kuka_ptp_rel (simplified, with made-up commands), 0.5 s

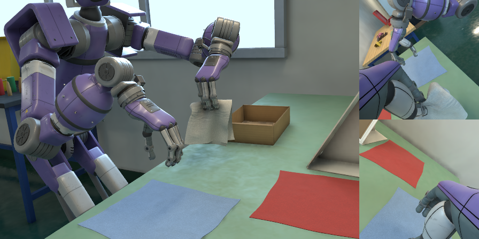R joints 51 33 -3 113 29 -94 17, 536 -290 914, 1 0 -100, 100 -4 1, 50, tips 15 14 124, 21 79 125, 4 80 125, -13 80 122. L joints 96 19 -58 84 87 -80 -34, 524 -39 972, 0 0 -100, -1 100 0, 0, tips 15 -37 125, 21 -50 126, 3 -50 125, -13 -47 122. Torso joints 412. Base. Camera 1026 -975 1228, -52 81 -27, 85 52 -8

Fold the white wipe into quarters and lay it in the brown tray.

R: GRIP(50.0)
L: PTP_REL {A1 2.91, A2 0.62, A3 2.01, A4 -0.93, A5 2.26, A6 -3.28, A7 -0.05}
